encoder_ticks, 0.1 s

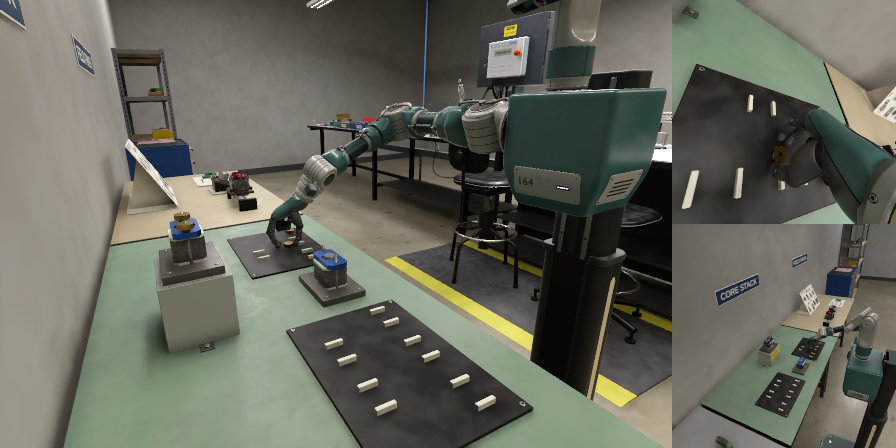R joints 66 94 -88 106 52 -46 60, 450 -501 15, -1 0 -100, 88 -48 -1, 35, tips 15 22 124, 24 72 125, 6 72 125, -10 40 66, -21 39 59. Torso joints 692. Base. Camera 780 460 390, -43 -85 -31, -89 46 -3
2804,3119,1051,3254,2636,1529,2733,35,15,22,124,24,72,125,6,72,125,-10,40,66,-21,39,59,692,0,0,2048

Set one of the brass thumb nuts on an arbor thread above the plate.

2804,3122,1051,3260,2633,1528,2736,33,15,23,124,24,70,125,6,70,125,-10,40,66,-21,39,59,692,0,0,2048
